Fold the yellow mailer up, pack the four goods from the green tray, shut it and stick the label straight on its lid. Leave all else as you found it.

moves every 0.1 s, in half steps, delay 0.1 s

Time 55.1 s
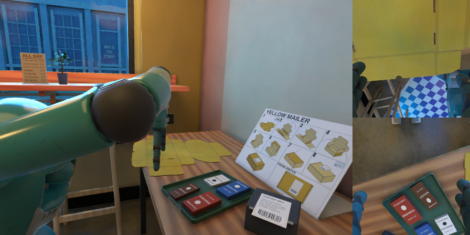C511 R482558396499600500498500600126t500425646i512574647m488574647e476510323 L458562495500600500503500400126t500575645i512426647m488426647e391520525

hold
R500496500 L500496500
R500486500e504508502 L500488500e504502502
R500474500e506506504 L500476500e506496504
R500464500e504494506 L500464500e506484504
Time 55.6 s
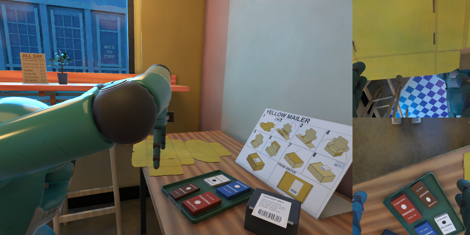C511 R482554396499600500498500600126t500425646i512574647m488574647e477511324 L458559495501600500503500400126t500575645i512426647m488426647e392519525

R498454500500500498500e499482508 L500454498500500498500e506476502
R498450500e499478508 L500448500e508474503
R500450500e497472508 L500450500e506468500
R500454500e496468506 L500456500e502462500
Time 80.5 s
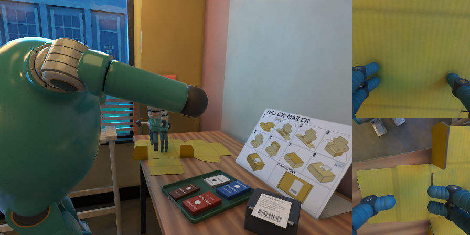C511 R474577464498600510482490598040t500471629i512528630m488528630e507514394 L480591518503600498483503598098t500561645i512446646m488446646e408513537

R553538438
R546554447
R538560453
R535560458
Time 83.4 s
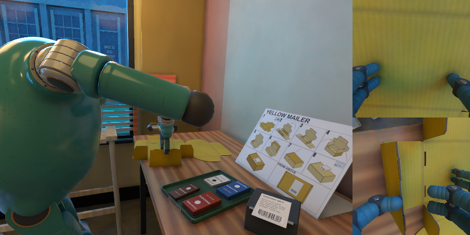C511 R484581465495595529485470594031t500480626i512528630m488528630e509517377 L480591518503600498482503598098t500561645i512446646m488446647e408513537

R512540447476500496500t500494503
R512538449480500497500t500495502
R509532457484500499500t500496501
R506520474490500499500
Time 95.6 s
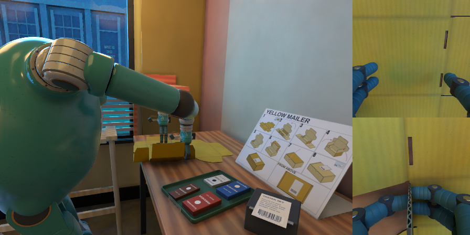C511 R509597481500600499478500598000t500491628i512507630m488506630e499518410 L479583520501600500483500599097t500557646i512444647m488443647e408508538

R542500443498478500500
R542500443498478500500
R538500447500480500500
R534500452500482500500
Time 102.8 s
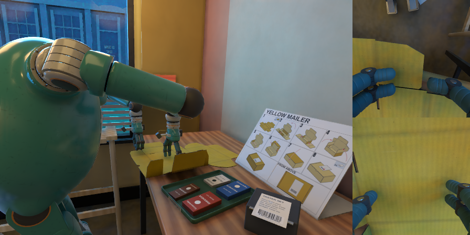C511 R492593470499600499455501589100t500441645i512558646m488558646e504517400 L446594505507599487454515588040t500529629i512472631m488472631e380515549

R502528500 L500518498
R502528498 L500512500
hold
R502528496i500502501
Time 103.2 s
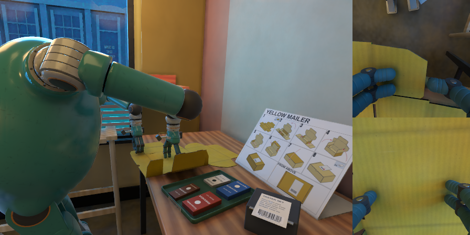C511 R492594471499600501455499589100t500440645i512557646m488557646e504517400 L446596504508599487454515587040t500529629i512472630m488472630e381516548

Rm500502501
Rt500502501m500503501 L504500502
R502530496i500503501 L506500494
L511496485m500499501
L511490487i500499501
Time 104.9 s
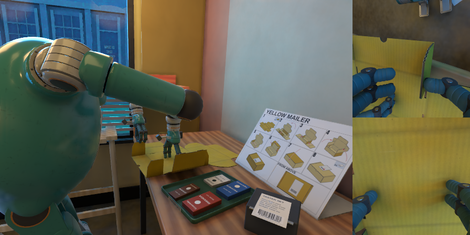C511 R492593471500600500454499589100t500441646i512558647m488558647e504517400 L455578486520591464458541581035t500524629i512472631m488472631e383513548

Rt500503500 L532524444514500505500t500501501
Rm500505499 L530542452519500509500t500502501
Ri500506500m500499500 L525554464523500512500t500503500
Rt500504501m500497500 L518560473525500512500t500503500
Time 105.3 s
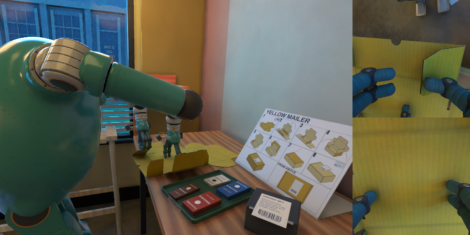C511 R492594471499600500454499589102t500440645i512558646m488562646e504517400 L461586475513596476455528585037t500525629i512472631m488472631e400519540

Rm500496500 L511560483523500512500t500503500
L507538492514500507500t500503501
L502508502t500503501
Rt500505501i500506500 L497472514500500500500
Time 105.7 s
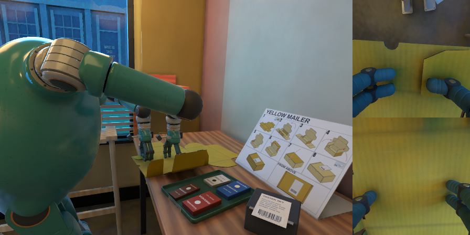C511 R492594471499600500454499589101t500440645i512558646m488558646e504517400 L462593473508599487454515587039t500528628i512472631m488472631e407521534

L488436527t500503502
L481418541t500502501e473440540
Ri500506500 L467428544t500501500
Rt500505502 L441460534496500500500t500499500
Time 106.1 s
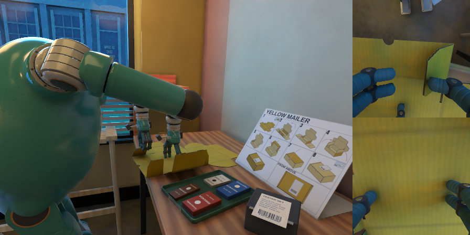C511 R492594471499600500454499589100t500440645i512558646m488558646e504517400 L458580479508599487454515587042t500530630i512472631m488472631e404514539

L418498520494500500500
L413526512494500500500
L425542511
L457556507502500502500
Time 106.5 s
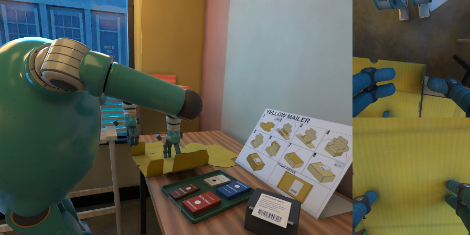C511 R492594471499600500454500589100t500440646i512558646m488558646e504517400 L442580482509598484454519587041t500529630i512472631m488472631e390511547

L488560505506500504500
L502542504
Ri500507501
L502502502502500500500
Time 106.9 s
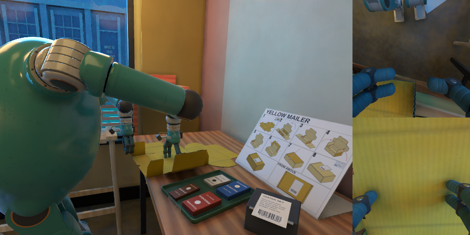C511 R492594471499600500454500589100t500441646i512558646m488558646e504517400 L438590483508599487454515587041t500529630i512472631m488472631e386517547

hold
Rt500505501i500507500
hold
Rt500505500
L504502504
Ri500507499 L506502504
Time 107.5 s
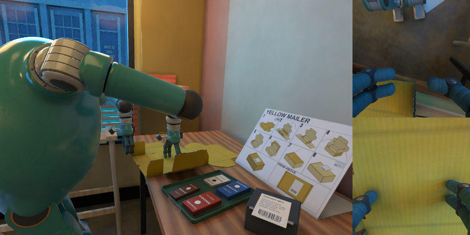C511 R492593471499600500454499589100t500441645i512558647m488558646e504517400 L438590483508599488454515587041t500529630i512472631m488472631e386517546

Rt500505501
hold
L502502502
hold
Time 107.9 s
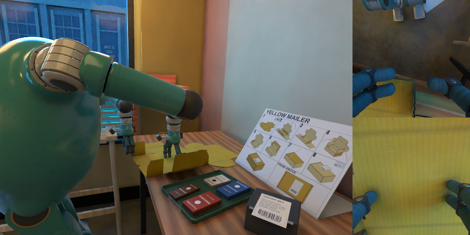C511 R492594471499600500454499589100t500441645i512558646m488558646e504517400 L438590484508599488454515587041t500529630i512472631m488472631e386517546

L510500495
L528498480498500500500
L540488477496500498500
L541476485494500498500
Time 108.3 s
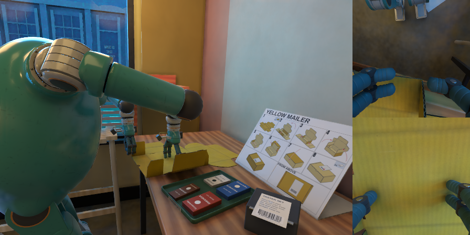C511 R492594471499600500454499589100t500441645i512558646m488558646e504517400 L442589481508599487454516587041t500529630i512472631m488472631e389517545

L538466499492500497500
Rt500505502 L537462511490500495500
Rt500505502 L541462521490500495500
R496532498498498500500 L544466525490500495500t500499499
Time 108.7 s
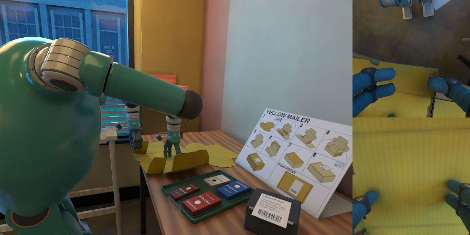C511 R493594471500600500455500589101t500441646i512561646m488558646e504517400 L450580481511597480454523586041t500530630i512472631m488472631e392514545

L550470526490502495500
R496532494i500502500m500499501 L554478528490502493500
L554488530490500493500
Rt500504501i500501501 L554498532490500495500t500501501
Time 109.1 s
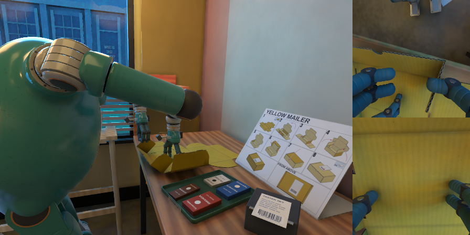C511 R493594471500600500455500589101t500442646i512562646m488559646e504517400 L460574486515595474455530584039t500527628i512472631m488472631e392511546

Ri500500501 L554508530490502495500
Ri500499501m500499501 L554518528488502495500t500503502
Rt500503501i500498501 L523516514494500498500t500504503
Rt500502501i500500501m500498501 L471504488504500502500e492492505
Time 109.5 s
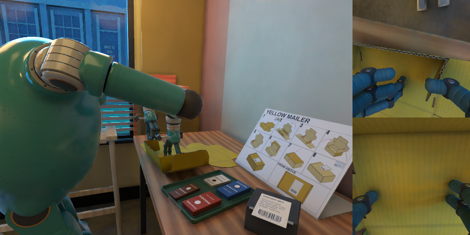C511 R493593471500600500455500589101t500442646i512562646m488559646e504517400 L469574490518593469456536583037t500526627i512472631m488472631e394512545

Rt500504501i500496501m500496501 L434498467510500505500t500506504e485482511
Rt500508501i500493501m500493501 L423498462512500507500t500506504e485488509
Rt500510501i500492501m500492501 L441488480510500507500
Rt500510501m500493501 L473470510508500505500t500499500
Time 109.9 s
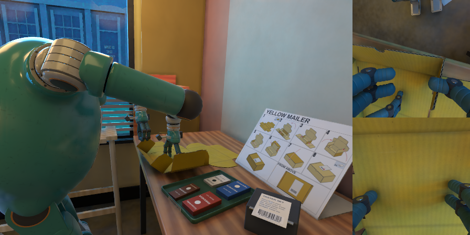C511 R493594472500600500455500589101t500441646i512560646m488557646e504517400 L456573484514596476455528585043t500531631i512472631m488472631e392509546

Rt500509501i500494501m500494501 L509470547508500505500t500498499
Rt500507501i500495501m500496501 L535484575508502507500
Rt500505501i500496501m500497501 L554496590510502507500t500498499
Rt500504501i500497501m500498501 L559502593510500505500t500499499
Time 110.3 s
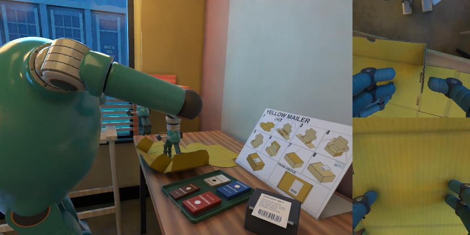C511 R493594472500600500455500589101t500441645i512560646m488557646e504517400 L458568495510598481455521587042t500530630i512472631m488472631e391504548

Rt500503501 L564512587508500505500
Ri500498501m500499501 L568526579506500502500
L573538572
Rt500502501 L577546566
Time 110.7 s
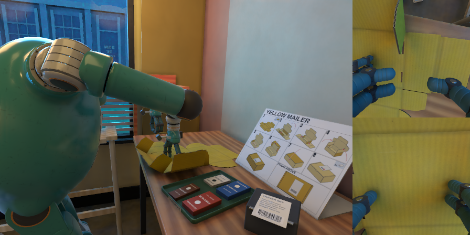C511 R493594472500600500455500589101t500441645i512561646m488558646e504517400 L474572515508599486454516587041t500529630i512472631m488472631e399505544

L576552560e557522464
Rt500503501 L570558555
Ri500497501m500498501 L559564544
Rt500504501 L546570529
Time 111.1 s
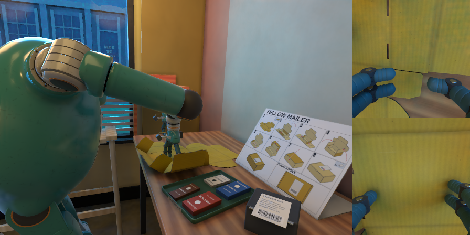C511 R493594472500600500455500589101t500440645i512560646m488557646e504517400 L487582526508599486454516587041t500529629i512472631m488472631e408509538

L531554516
L514528507
hold
hold
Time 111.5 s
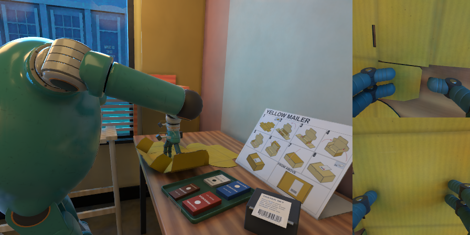C511 R493594472500600501455500589101t500441645i512561646m488558646e504517400 L492591529508599487454516587041t500529629i512472631m488472631e415515531

hold
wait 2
L504504500
hold
hold
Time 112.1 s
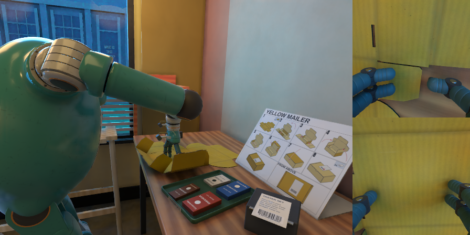C511 R493594472500600500455500589101t500441645i512561646m488558646e504517400 L492591529509599487454516587041t500529629i512472631m488472631e415515530

L502502500
hold
L502504500
L506512500500502502500
L510520503
L514522503500504500500
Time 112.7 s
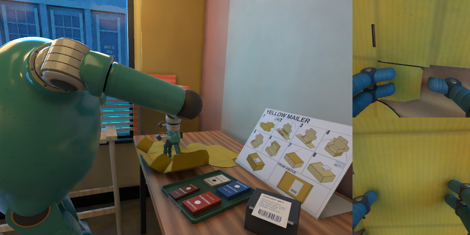C511 R493594472500600501455500589101t500441645i512561646m488558646e504517400 L492593528508599487455515588041t500529629i512472631m488472631e417516528

L514522501500504500500
L513514491
L513506483
L509500487
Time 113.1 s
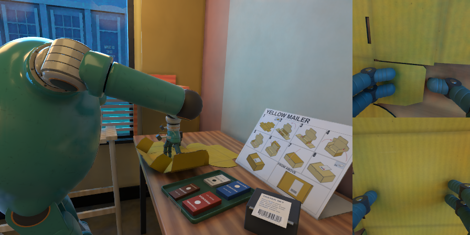C511 R493594472500600501455500589101t500441645i512561646m488558646e504517400 L495595528508599487456515589040t500529629i512472631m488472631e419517525

L507492492496502500500t500499501
L504480494484502493500
L507470492473500488500t500496500
L507464488469500486500t500495499
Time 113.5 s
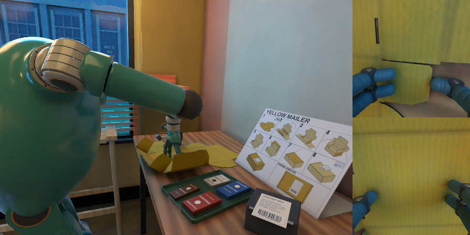C511 R493594472500600500455500589101t500440645i512560646m488557646e504517400 L495593527509598483457519588044t500533631i512472631m488472631e419517526

L509464485471500486500t500494498
L514464477479502490500t500492497
L516466467486502495500t500491497
L524466450t500491498e506484500
